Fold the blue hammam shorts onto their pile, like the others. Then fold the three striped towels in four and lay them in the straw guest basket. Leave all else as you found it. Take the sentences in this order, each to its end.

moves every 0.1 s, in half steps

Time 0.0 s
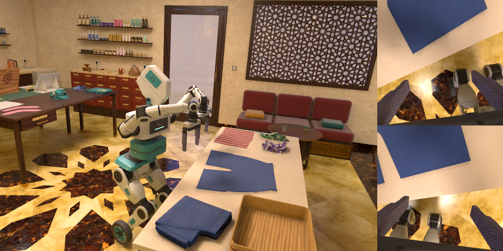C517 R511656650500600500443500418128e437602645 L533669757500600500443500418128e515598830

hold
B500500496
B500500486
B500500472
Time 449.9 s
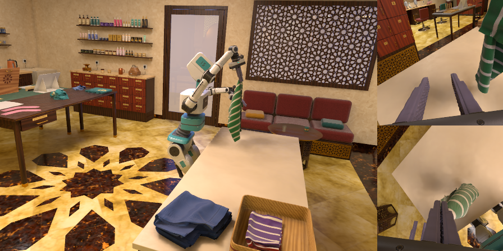C517 R613570819536593504414535464002e543560789 L636635877543538418411500454046e564626992

R506500501492472496500 L488488489497510500500
R506500501491470494500 L486488488497508500500
R507500503491468494500 L484488487497510500500
R507500503491468494500 L484488487497510500500
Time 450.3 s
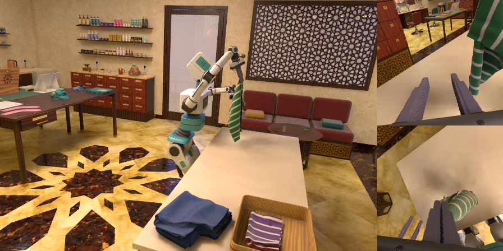C517 R614570819538592507426535443002e543561786 L632632875537537415408499460046e565626992

R508500501491468494500 L485488489497510500500
R507500500491468494500 L484486487497510500500
R506502501491468494500 L484486487497510500500
R507502503489468495500 L484488487497510500500
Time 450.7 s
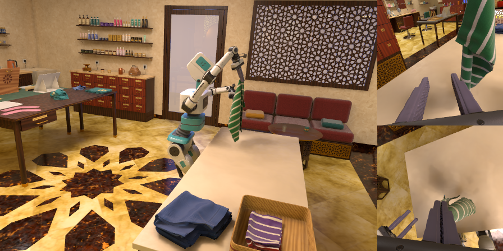C517 R616571819540591510443533425002e544562784 L629630872530535411406499467046e567627991

R507500503489468495500 L485488489497510500500
R507500503491468494500 L485488489497510500500
R506500501491468494500 L484488487499510498500
R506500501491468494500 L484486487499510498500
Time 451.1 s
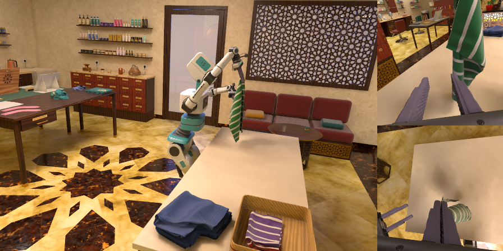C517 R617571819541590513465529411002e545563782 L625627869524533409403499474046e569628990

R507500503491468494500 L485486489497510500500
R507502503491468494500 L485488489496510498500
R507502503491468494500 L484488487497510500500
R506500501491468494500 L484488487497510500500
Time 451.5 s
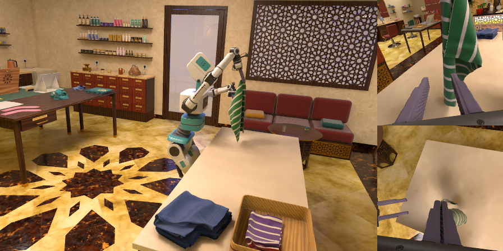C517 R619571820542589517489523403002e546564781 L622624867517531407402499482046e571628989

R504500502492470496500 L486488490497510500500
R504500502492474496500 L487490492497508500500
R504502502492476496500 L489490491497508500500
R504500502492478496500e500498503 L489492491497508500500
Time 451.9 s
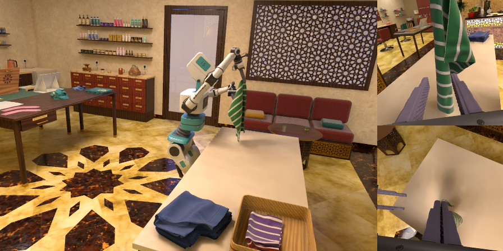C517 R620571820541589520510517402002e548565781 L619622865511529405401500488046e573629988

R504500502493480497500 L490492493499506498500
R501500502495482496500 L490494493499506498500
R503502500495484496500 L491494494
R503500498496486498500 L494496495498504501500
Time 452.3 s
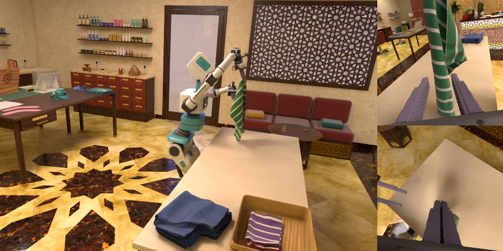C517 R620571820540589521524512404002e548565781 L617620863507528404400500493046e575630987

R501500502496488498500 L493496497
R501500502496492498500 L496496498500504500500
R500500500499494498500 L496496498
R500500500500494500500 L498498497
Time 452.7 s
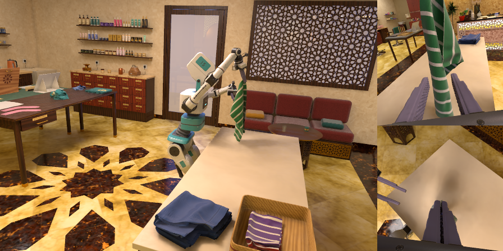C517 R621571821540589522531510405002e548566781 L616620863505528404400500495046e576630986

hold
R501500502
hold
hold
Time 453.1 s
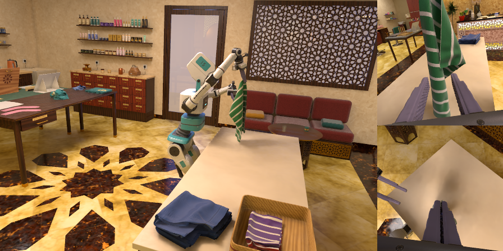C517 R621571821539589523532510406002e549566782 L616619862505528404400500495046e576630986

hold
hold
hold
hold
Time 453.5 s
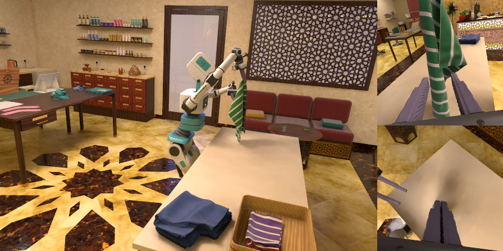C517 R621571821539589523532510406002e549566782 L616619862505528404400500495046e576630986

hold
hold
hold
hold
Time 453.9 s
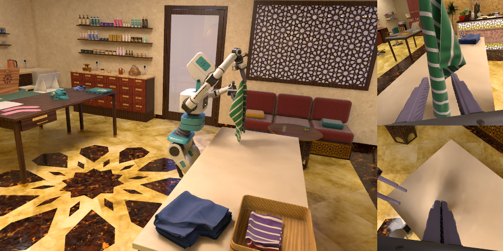C517 R621571821539589523532510406002e549566782 L616619862505528404400500495046e576630986

hold
hold
hold
hold
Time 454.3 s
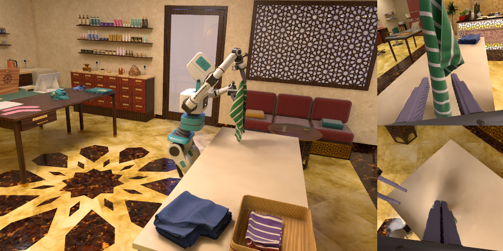C517 R621571821539589523532510406002e549566782 L616619862505528404400500495046e576630986

hold
hold
hold
hold
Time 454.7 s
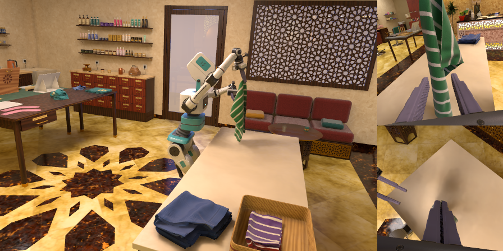C517 R621571821539589523532510406002e549566782 L616619862505528404400500495046e576630986

hold
hold
hold
hold
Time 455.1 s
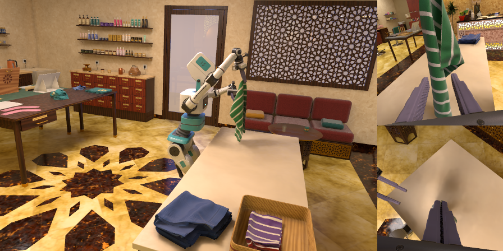C517 R621571821539589523532510406002e549566782 L616619862505528404400500495046e576630986

hold
hold
hold
hold
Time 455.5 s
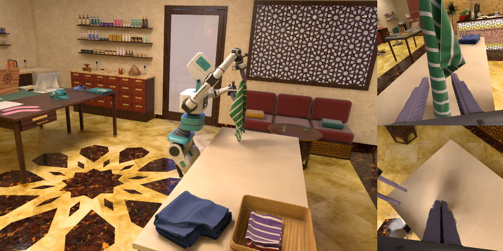C517 R621571821539589523532510406002e549566782 L616619862505528404400500495046e576630986

hold
hold
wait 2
R497492500502498499500
R496486501503498498500
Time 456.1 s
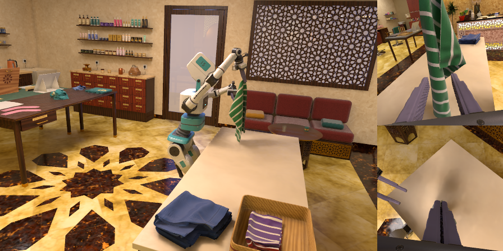C517 R621571821539589523533510406002e549566782 L616619862505528404400500495046e576630986

R494482502505498497500
R492480503507496495500
R494480502507496495500
R494484502505498497500
